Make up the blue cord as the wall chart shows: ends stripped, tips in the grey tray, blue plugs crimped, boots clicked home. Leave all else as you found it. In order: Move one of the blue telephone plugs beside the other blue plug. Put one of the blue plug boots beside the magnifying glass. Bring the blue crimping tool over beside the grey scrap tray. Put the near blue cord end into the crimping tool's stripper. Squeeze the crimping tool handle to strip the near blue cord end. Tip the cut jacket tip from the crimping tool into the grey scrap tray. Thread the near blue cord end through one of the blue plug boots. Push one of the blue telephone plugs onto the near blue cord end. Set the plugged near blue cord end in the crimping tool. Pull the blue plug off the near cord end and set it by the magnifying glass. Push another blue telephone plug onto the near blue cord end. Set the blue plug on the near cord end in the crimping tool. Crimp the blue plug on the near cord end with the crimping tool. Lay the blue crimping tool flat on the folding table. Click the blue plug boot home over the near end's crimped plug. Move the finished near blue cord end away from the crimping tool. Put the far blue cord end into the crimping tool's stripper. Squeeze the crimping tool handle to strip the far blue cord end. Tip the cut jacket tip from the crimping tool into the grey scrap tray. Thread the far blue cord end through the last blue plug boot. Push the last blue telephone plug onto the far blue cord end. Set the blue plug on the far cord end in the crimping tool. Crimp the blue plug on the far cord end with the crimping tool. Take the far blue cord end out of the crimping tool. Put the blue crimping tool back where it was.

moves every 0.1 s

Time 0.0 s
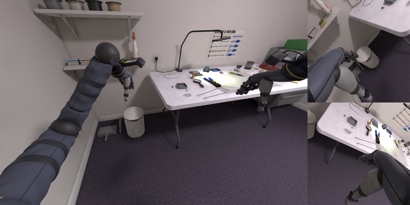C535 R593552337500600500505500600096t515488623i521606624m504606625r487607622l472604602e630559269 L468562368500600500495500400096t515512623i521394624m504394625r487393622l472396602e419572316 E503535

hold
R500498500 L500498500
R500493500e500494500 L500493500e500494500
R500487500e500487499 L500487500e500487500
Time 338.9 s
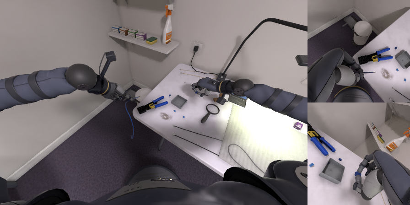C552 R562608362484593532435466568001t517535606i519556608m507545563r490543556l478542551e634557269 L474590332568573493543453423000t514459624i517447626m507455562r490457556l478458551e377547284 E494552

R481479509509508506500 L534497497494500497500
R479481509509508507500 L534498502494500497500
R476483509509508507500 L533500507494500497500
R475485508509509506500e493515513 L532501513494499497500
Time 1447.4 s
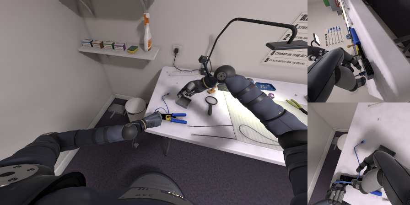C549 R536599356425561475513550586010t515528624i515565625m506543575r490540566l479539560e614578283 L502633344509547588400502509012t515472624i515435625m506456574r490460566l478461560e396602290 E509549

R500500499
hold
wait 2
Lt500495500i500505500
L500501500
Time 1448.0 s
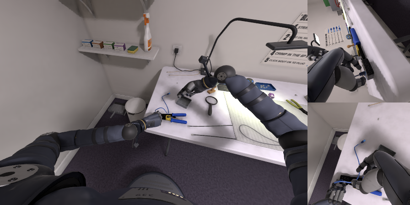C549 R536599356425561475513550586010t515528624i515565625m506543575r490540566l479539560e614578282 L503633344509547588400502509010t515471624i515436626m506456574r490460566l478461560e396603290 E509549

Lt500495500i500506500
Lt501495500i501506500
Lt500495500i501506500
Lt500495500i501506500
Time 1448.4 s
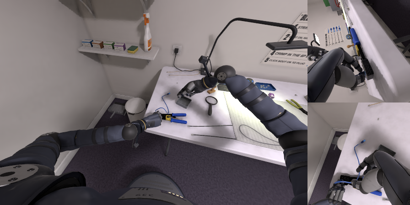C549 R536599356425561475513550586010t515528624i515565625m506543575r490540566l479539560e614578282 L503633344509547588400502509000t515464625i516444626m506456574r490460566l478461560e396603289 E509549

Lt500495500i501506500
Lt501496498i501505498l501500499
Lt502490496i502511495m500500497r500500498l501500498
Lt502482493i502515493r500500497l501500497
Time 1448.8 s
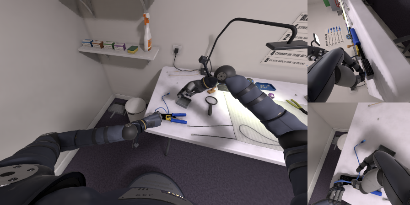C549 R536599356425561475513550586010t515528624i515565625m506543575r490540566l479539560e614578282 L503633344509547588400502509000t515464625i517447626m506456573r490460565l479461559e396603290 E509549

Li503515492m500500497r500500497
Lt502481493i503516493m500500497r500500497l500500497
L500498500t502482494i502517493m500500497r500500497
L499496500t502483494m500500497r500500497l500500498
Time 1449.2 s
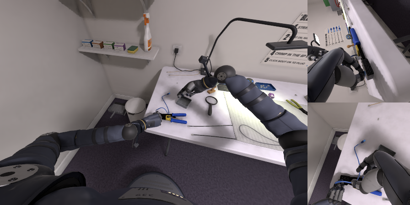C549 R536599356425561475513550586010t515528624i515565625m506543575r490540566l479539560e614578282 L503633344509547588400502509000t515462624i516446625m506456569r490460561l479460556e396603290 E509549

L499493500m500500497r500500497l500499498
L500491500
L500488500m500500497r500499498l500499498
L500486500
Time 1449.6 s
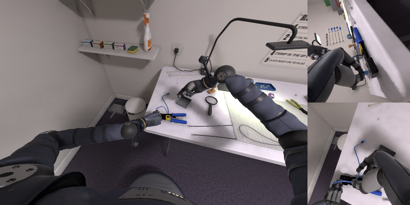C549 R536599356425561475513550586010t515528624i515565625m506543575r490540566l479539560e614578282 L502629344509547588400502509000t515462624i516446626m506456566r491460558l479459553e396601291 E509549

L500484500m500500497r499499498l500499498
L500485500
L500490500
Lm500499499r500498499
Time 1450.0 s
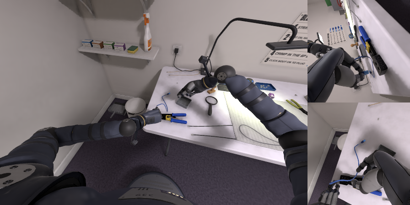C549 R536599356425561475513550586010t515528624i515565625m506543575r490540566l479539560e614578282 L502623344509547588400502509000t515462624i516446626m506456563r490459556l478458551e395598293 E509549

hold
hold
R497509495506501501500t500501500
R493518489513501502500t501507499i501495499m500500499l500500499
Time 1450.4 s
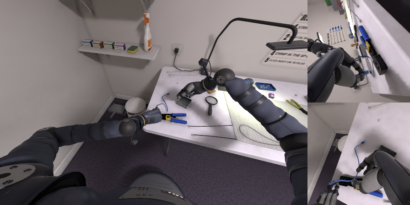C549 R535601355424562480513545588009t515529624i515565625m506543575r490540566l479539560e615580281 L502623344509547588400502509000t515462624i516446626m506455562r490457556l478458551e395598293 E509549

R491521486515501502500t500502500i500499500l501500500
R489520487515501502500t500506499i501494499m500500499r500500499l500500499
R487521489515501502500t499498501i499501501m500500501r500500501l500500501
R486520491516501502500m500500501
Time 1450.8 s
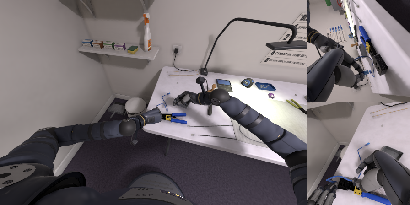C549 R530610350422563495513524596005t515532624i515562625m506543574r490540566l478539559e618587271 L502623344509547588400502509000t515462624i516446626m506455562r490457556l478458551e395598293 E509549

R484519494516501502500r500500501
R483518496514501502500t500499500i500501500
R483515498509500502500
R486511500
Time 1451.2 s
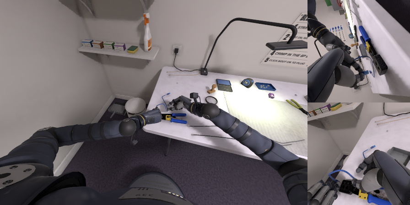C549 R522617349421560506513507599007t515531625i515563626m506543575r490540567l478539560e615596266 L502623344509547588400502509000t515462624i516446626m506455562r490457556l478458551e395598293 E509549

R488509501
R491507501
R495504500
Lt504483494
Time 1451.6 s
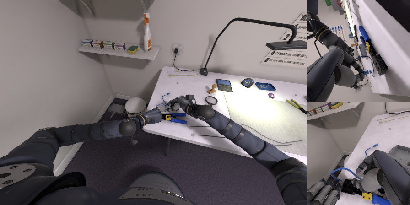C549 R519620350420560506513507599007t515531625i515563626m506543575r490540567l478539560e612599267 L502623344509547588400502509000t515462624i516446626m506455562r490457556l478458551e395598293 E509549

hold
R500500500
hold
R499500500 L499500500
Rt500505500i500495500
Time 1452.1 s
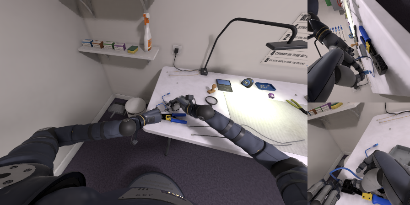C549 R519620350421560506513507599007t515531625i515563626m506543575r490540567l478539560e612600267 L502623344509547588400502509000t515462624i516446626m506455562r490457556l478458551e395598293 E509549

R499501500t500506500
R499501500t500506500i501494500
Rt500505500i501494500
Rt500505500i501494500
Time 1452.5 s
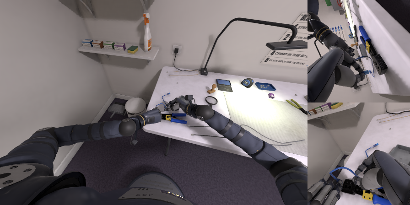C549 R519620350421560506513507599000t515537625i516556626m506543575r490540567l478539560e612600267 L502623344509547588400502509000t515462624i516446626m506455562r490457556l478458551e395598293 E509549

Rt500505500i501494499
Rt500506500i501493499
Rt500507499 L501500500
Rt500507499i501493498
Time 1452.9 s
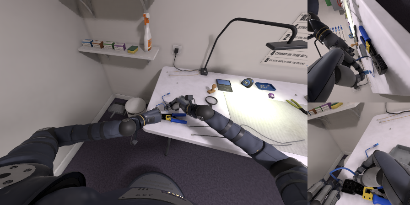C549 R519620350421560506513507599000t515540626i517553626m506543575r490540567l478539560e612600267 L502623344509547588400502509000t515462624i516446626m506455562r490457556l478458551e395598293 E509549

Rt501507497m500500499r500500499l500500499
Rt501511496i502489497m500500497r500500497l500500498
Rt501515494i502485495l501500497
Rm500500497r500500497l501501497
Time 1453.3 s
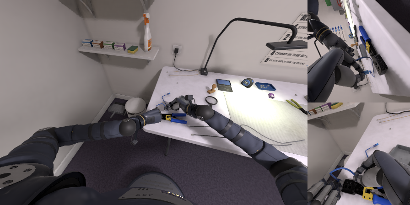C549 R519620350421560506513507599000t515540625i517551626m506543572r490540564l478539558e612600267 L502623344509547588400502509000t515462624i516446626m506455562r490457556l478458551e395598293 E509549

Rm500500497r500500497
Rt502517495i502487495m500500497r500500497l501501498
Rm500500497r500500497l500500498
Rm500500497r500500497l500500498
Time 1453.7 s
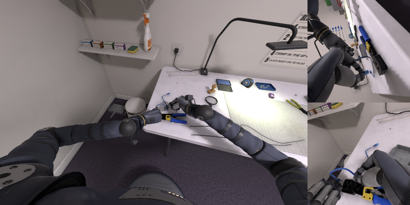C549 R519620350421560506513507599000t514540626i517551625m506544567r490540560l479540554e612600267 L502623344509547588400502509000t515462624i516446626m506455562r490457556l478458551e395598293 E509549

Rt502517495m500500497l500500498
Rm500500497r500501497l500501498
Rm500500497l500501498
Rm500501498l500501498
Rr500501499
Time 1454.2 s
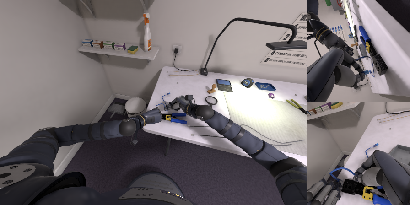C549 R519620350421560506513507599000t514541626i517551625m506544564r490541557l478541551e612600267 L502623344509547588400502509000t515462624i516446626m506455562r490457556l478458551e395598293 E509549

Rt502512496i502490496m500500501r500501501l500500501
Rt501502498i500500499m500499506r500500504l501498503
Rt501493499i499508500m500500506r500499507l501498504
Rt501490499i499509500m500500506l501498506
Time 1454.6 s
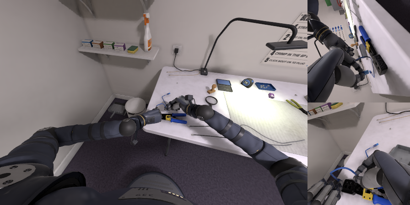C549 R519620350421560506513507599000t515538625i516556625m506544569r490541562l479539555e612600267 L502623344509547588400502509000t515462624i516446626m506455562r490457556l478458551e395598293 E509549

Rt501490499i499509500m500500505
Rt500495500i499504500r500500502l500500503
Rt500499500i500501500m500500502r500500502
Rl500500501
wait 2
R499501500
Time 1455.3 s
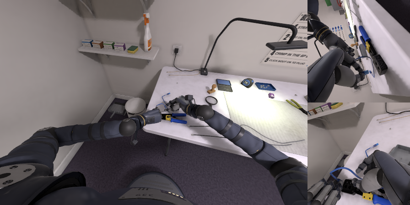C549 R519620350421560506513507599005t515532624i516562625m506544574r490541566l479539559e612600267 L502623344509547588400502509000t515462624i516446626m506455562r490457556l478458551e395598293 E509549

R497502500
hold
hold
hold
Rt500504500i500495500
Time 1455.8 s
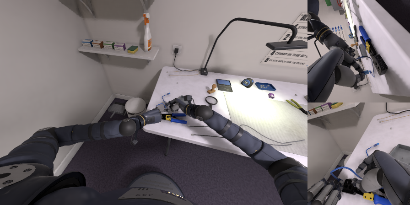C549 R518621350421560506513507599005t515532624i516562625m506544574r490541566l479539559e611600267 L502623344509547588400502509000t515462624i516446626m506455562r490457556l478458551e395598293 E509549

hold
Rt500504500i500495500
Rt500504500i501495500
Rt500504500i501495500
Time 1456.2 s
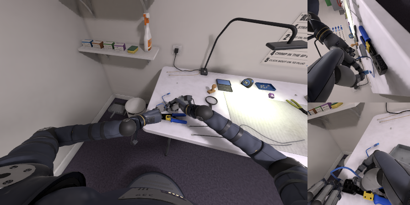C549 R518621350421560506513507599000t515537624i516556626m506544574r490541566l479539559e611600267 L502623344509547588400502509000t515462624i516446626m506455562r490457556l478458551e395598293 E509549

Rt500504500i501495499
Rt500504500i501494499
Rt500504500
Rt500505500
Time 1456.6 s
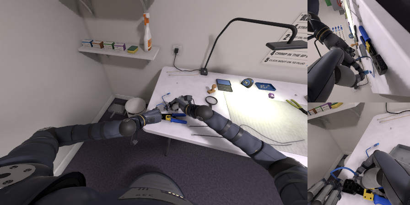C549 R518621350421560506513507599000t515540625i517551626m506544574r490541566l479539559e611600267 L502623344509547588400502509000t515462624i516446626m506455562r490457556l478458551e395598293 E509549

Rt500506500i500496499
Rt500506500
Rt500504498
Rt501511496i502490496m500500499r500500499l500501499
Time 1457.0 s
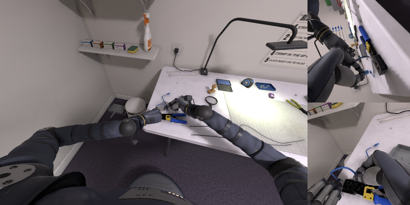C549 R518621350421560506513507599000t515541626i517551626m506544574r490541566l479539559e611600267 L502623344509547588400502509000t515462624i516446626m506455562r490457556l478458551e395598293 E509549

Rt501515495i502486495m500500497r500500497l501500497
Rt501517495i502487495l501500497
Rm500500497r500500497l501500497
Rt501514496i502489496l500501499
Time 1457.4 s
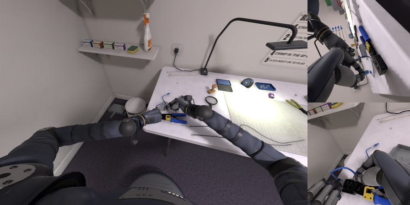C549 R518621350421560506513507599000t514541626i517550625m507544570r491541562l479539556e611600267 L502623344509547588400502509000t515462624i516446626m506455562r490457556l478458551e395598293 E509549

Rt501503498i500499499m500500501r500500501l500500501
Rt501490499i499511500m500500504l500500503
Rt501487498i498519501r500500504l500500503
Rt500486499i498518500r499500502l500500502
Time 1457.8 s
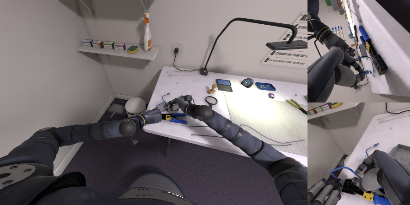C549 R518621350421560506513507599007t515532624i515564626m507544574r491540565l479539559e611600267 L502623344509547588400502509000t515462624i516446626m506455562r490457556l478458551e395598293 E509549

Rt500493499i499508499r499500502
Rt500498500i500500499r500500501
hold
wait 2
R505497499
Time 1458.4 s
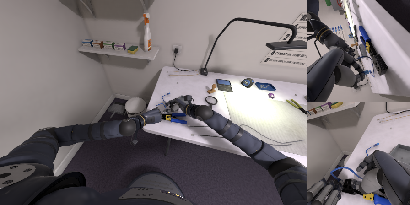C549 R518621350421560506513507599012t515527624i515567625m507544574r490540566l479539559e611600267 L502623344509547588400502509000t515462624i516446626m506455562r490457556l478458551e395598293 E509549

R510493499
R513489499 L500498500500500498500
R514488499500500501500 L501496501499500496500
R512490499501500505500 L502493502498500494500
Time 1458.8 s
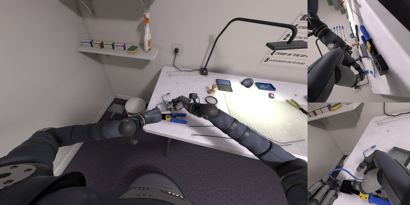C549 R523617349420560506513507599012t515527624i515567625m507544574r490540566l479539559e615597265 L503622344510547587401505509000t515462624i516446626m506455562r490457556l478458551e395599293 E509549

R509493499502499509500 L503490503498500491500
R506495499502499511500e509495491 L504488504498500488500
R504494499502500511500 L504486505497500485500
R502493500502500511500 L505484505496500483500
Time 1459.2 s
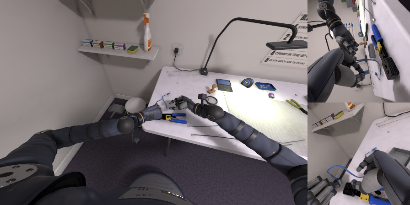C549 R526613349412547507512506599012t515527624i515567625m507544574r490540566l479539559e619595261 L504617346519548586403523508000t515462624i516446626m506455562r490457556l478458551e394600290 E509549

R500493500502499511500 L505483505496500482500
R497496500502499511500 L505484505496500483500
R494498500502499511500 L505485505497500485500
R492500500502499511500 L504488504498500488500
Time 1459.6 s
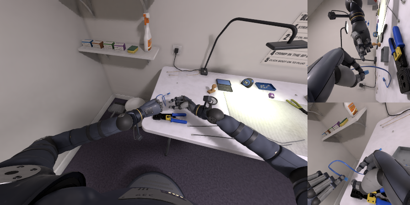C549 R524610349406532507509505599012t515527624i515567625m507544574r490540566l479539559e619595260 L507610348531547583412547506000t515462624i516446626m506455562r490457556l478458551e395605286 E509549

R493500501503500511500 L503491503498500491500
L502495502499500495500
R499500500500500502500
hold
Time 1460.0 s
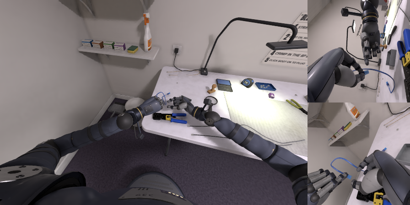C549 R522610349403522507508504600012t515527624i515567625m507544574r490540566l479539559e619594261 L508608349535546582416554505000t515462624i516446626m506455562r490457556l478458551e396607284 E509549

hold
hold
hold
hold
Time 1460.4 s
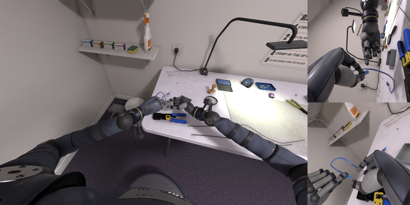C549 R522610349403522507508504600012t515527624i515567625m507544574r490540566l479539559e619594261 L508608349535546582416554506000t515462624i516446626m506455562r490457556l478458551e397607284 E509549

R492501500499503502500t500501500i500499500 Lt502483494
R485503501498506504500t500504500i500498500
R484504502498505503500t500510498i501491498m500500498r500500498l500500498
R486503503t500503500i500498500m499500500r499500500l500500501
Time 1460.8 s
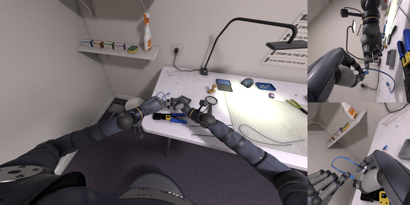C549 R517611350403519512514506599006t515532624i516563625m507544573r490540565l479539559e611606258 L508608349535546582416554506000t515462624i516446626m506455562r490457556l478458551e397607284 E509549

R488502502t500496501i500502501m500500501r500500501l500500501
R490502501i499504501r500500501
R493501501m500500501
R495501501t500499500
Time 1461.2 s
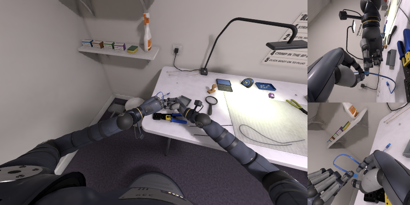C549 R513612351403519513514506599010t515529625i515565625m507544574r490540566l479539560e607610258 L508608349535546582416554506000t515462624i516446626m506455562r490457556l478458551e397607284 E509549

R497501500
hold
hold
L499500500
